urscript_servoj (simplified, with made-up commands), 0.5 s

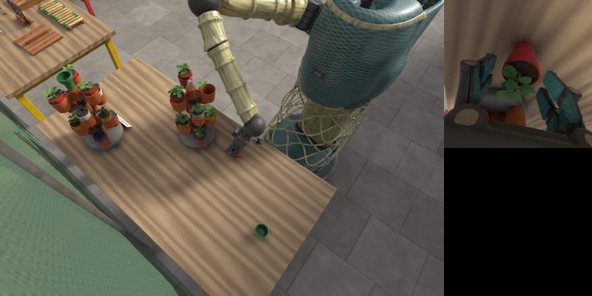R joints 114 16 46 116 89 67 -18, 623 -50 76, 13 -32 -94, 93 36 1, 74. Torso joints 580. Base. Camera 1063 400 1129, -32 -39 -86, -78 63 0
servoj([1.9839, 0.2763, 0.8114, 2.0239, 1.5605, 1.1688, -0.3222])
rq_move(86)
set_torso([0.580])
set_base([0.000, 0.000, 0.0000])

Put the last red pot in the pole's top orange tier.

servoj([1.9870, 0.2776, 0.8127, 2.0248, 1.5637, 1.1703, -0.3246])
rq_move(138)
set_base([0.000, 0.000, -0.0001])
